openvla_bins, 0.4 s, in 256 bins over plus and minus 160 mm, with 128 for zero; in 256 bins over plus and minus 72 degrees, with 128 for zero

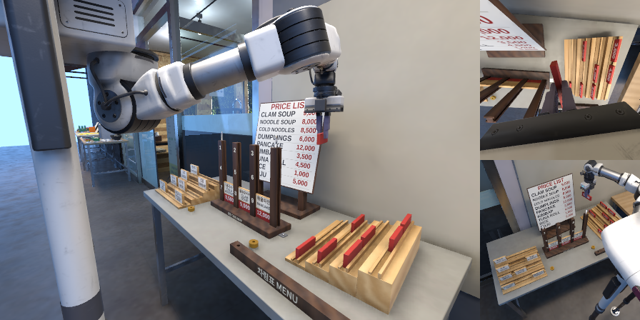R 273 -83 744, 3 98 19, 81 9 -57, 9. Base. Camera 391, -1 -98 -18

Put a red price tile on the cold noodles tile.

45 108 151 127 95 122 1 128 128 128
